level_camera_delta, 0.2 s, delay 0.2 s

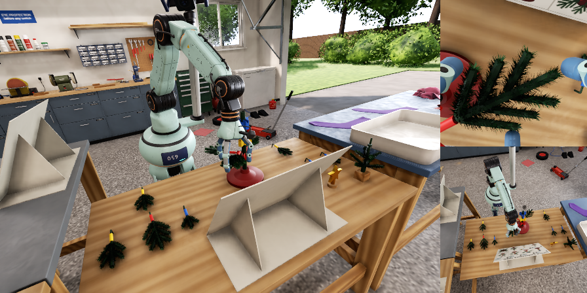R 14 354 616, -2 100 -8, -98 -4 -19, 102, tips 0 -61 147, 51 28 147, -51 28 147. Base. Camera 537, -4 43 90, 100 8 0

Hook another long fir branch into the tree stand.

R503501506500500499486t500505500i489495500m511495500 B500500500
